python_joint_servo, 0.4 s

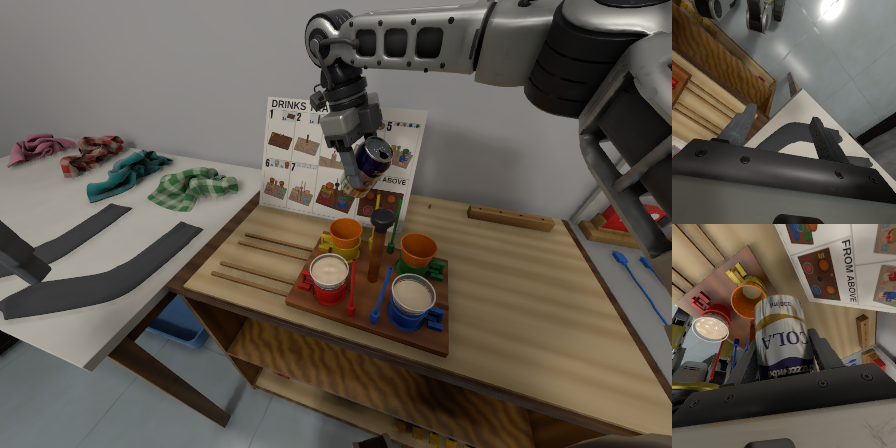R joints 112 18 -110 66 -71 105 2, 509 -164 219, -15 -27 -95, 67 -74 11, 64. L joints 118 71 -95 119 -71 105 -131, 345 300 243, 0 0 -100, 0 100 0, 75. Torso joints 344. Base. Head -13 41. Camera 122 -19 445, 73 -16 -66, -22 -98 0
right.servo_j([1.959, 0.310, -1.914, 1.155, -1.243, 1.833, 0.043])
right.gripper.move(0.064)
left.servo_j([2.065, 1.245, -1.650, 2.069, -1.237, 1.834, -2.278])
left.gripper.move(0.075)
torso.move(0.344)
base.move(0.000, 0.000, 0.000)
head.move(-0.221, 0.721)

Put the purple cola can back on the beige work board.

right.servo_j([1.978, 0.403, -2.055, 1.084, -1.344, 1.902, -0.409])
right.gripper.move(0.058)
left.servo_j([2.065, 1.245, -1.650, 2.070, -1.237, 1.833, -2.278])
